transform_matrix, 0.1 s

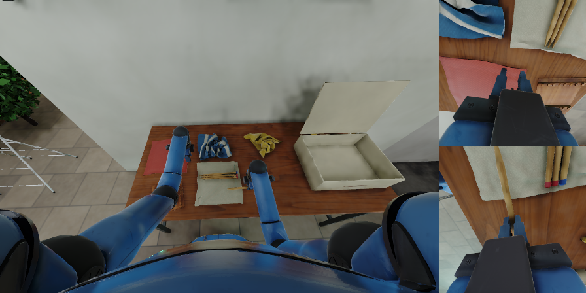R 409 -186 70, 0 0 -100, 100 4 0, 11. L 601 169 102, 1 0 -100, -100 0 -1, 27. Base. Camera 104 -3 874, 60 -2 -80, -4 -100 0
right matrix: -0.036 0.999 -0.001 0.409 0.999 0.036 -0.002 -0.186 -0.002 -0.001 -1.000 0.070; gripper: 0.011
left matrix: -0.002 -1.000 0.005 0.601 -1.000 0.002 -0.004 0.169 0.004 -0.005 -1.000 0.102; gripper: 0.027
base: 0.000 0.000 0.000

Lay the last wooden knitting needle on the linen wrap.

right matrix: -0.027 1.000 -0.001 0.433 1.000 0.027 -0.002 -0.147 -0.002 -0.001 -1.000 0.071; gripper: 0.008
left matrix: -0.003 -1.000 0.005 0.602 -1.000 0.002 -0.004 0.169 0.004 -0.005 -1.000 0.102
